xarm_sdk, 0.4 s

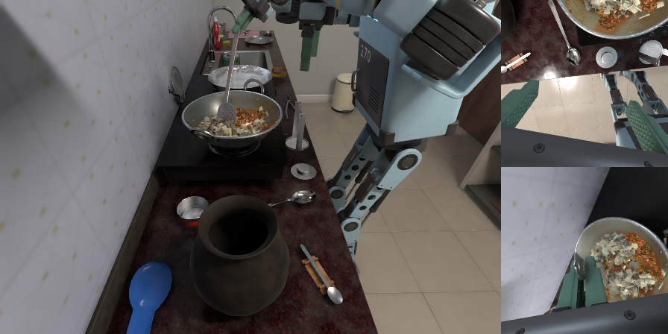R 542 5 1253, 63 27 -73, -53 -55 -65, 5. L 361 257 1242, 0 1 -100, -35 -93 -1, 108. Base. Camera 520 945 1453, -1 -78 -62, -100 2 -1
right.set_servo_cartesian([542.4, 5.2, 1252.6, -138.2, -11.7, -54.3])
right.set_gripper_position(37)
left.set_servo_cartesian([360.7, 257.0, 1241.5, -179.6, 0.3, -20.8])
left.set_gripper_position(832)
base.move(0.0, 0.0, 0.0)

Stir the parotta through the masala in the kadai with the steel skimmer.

right.set_servo_cartesian([545.7, 15.8, 1256.5, -137.7, -13.4, -50.9])
right.set_gripper_position(0)
base.move(-0.1, -0.2, 0.0)
